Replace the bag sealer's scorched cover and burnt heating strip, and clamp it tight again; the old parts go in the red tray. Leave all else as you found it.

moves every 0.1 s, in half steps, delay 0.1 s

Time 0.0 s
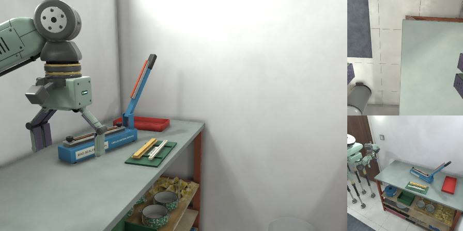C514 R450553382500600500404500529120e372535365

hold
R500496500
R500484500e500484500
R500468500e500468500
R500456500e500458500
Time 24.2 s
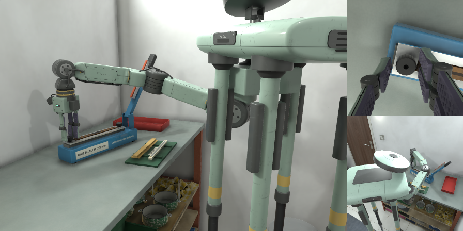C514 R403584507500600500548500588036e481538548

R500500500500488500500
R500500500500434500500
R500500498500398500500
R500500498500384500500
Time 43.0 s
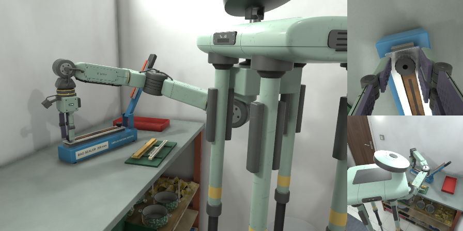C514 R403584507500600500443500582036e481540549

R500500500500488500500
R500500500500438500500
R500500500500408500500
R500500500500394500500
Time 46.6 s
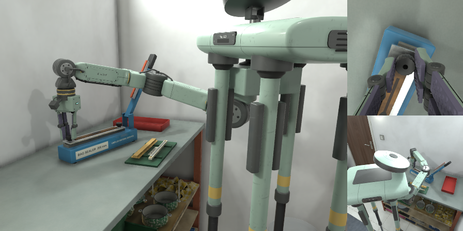C514 R403584507500600500402500518024e481541549

R500498500500392500500e496510499
R500500500502392500500
R500500500502392500500
R500498500500394500500
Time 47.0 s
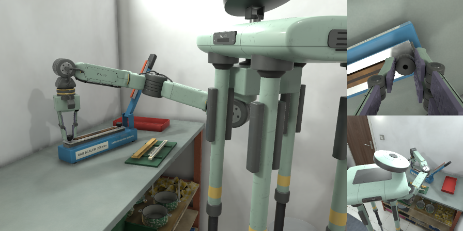C514 R403583507500600500420500440024e480543549

R500494500500400500500
R500496500500436500500
R500498500500478500500
hold
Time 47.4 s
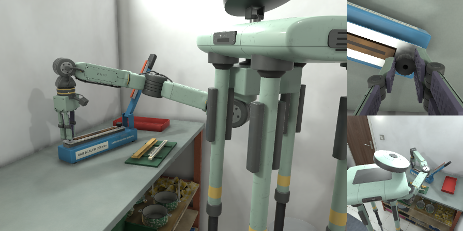C514 R403583507500600500474500404024e480543549

hold
R499480498
R498464493500504500500
R497470481500528500500
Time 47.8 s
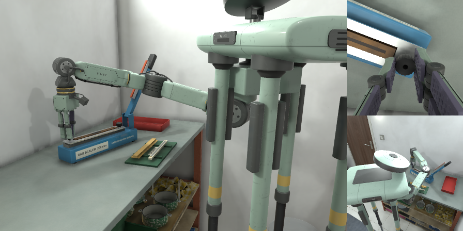C514 R403581507500600500475500403024e480542548

R493486469500556500500
R492496459500574498500
R490498450500584500500
R490502450500586500500
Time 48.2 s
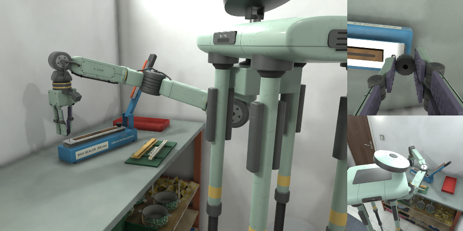C514 R401577501500600500443500418024e478539542

R489506452500586500500
R490510458500588500500
R492518465500586502500
R494538467500588502500
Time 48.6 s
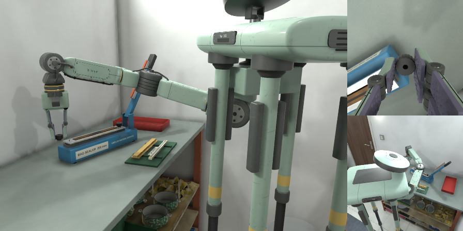C514 R399578491500600500405500470024e476538533

R495560472500586500500e492532492
R496576484500580500500e493542504
R499582496500574500500
R500566500498554500500
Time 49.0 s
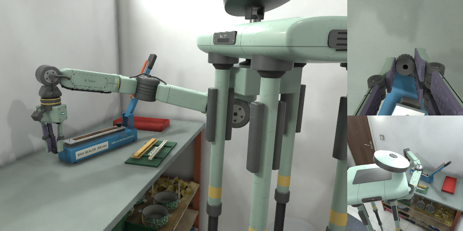C514 R398590485500600501406500533024e474545531

R500548500500534500500
R500534500500518500500
R502526500500506500516
R500514500
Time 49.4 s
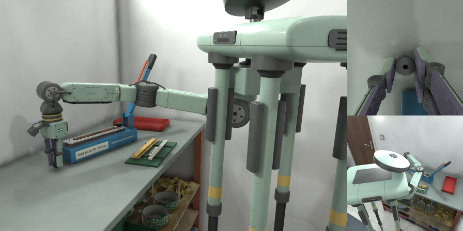C514 R398602485500600500419500559024e473550533

hold
hold
hold
hold
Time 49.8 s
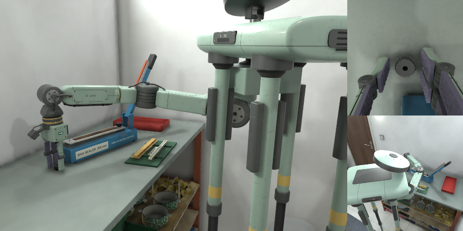C514 R398604485500600500420500559040e473551533

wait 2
R500478500500502500500
R500454500500508500500
R500428500500518502500
R501414502500524500500
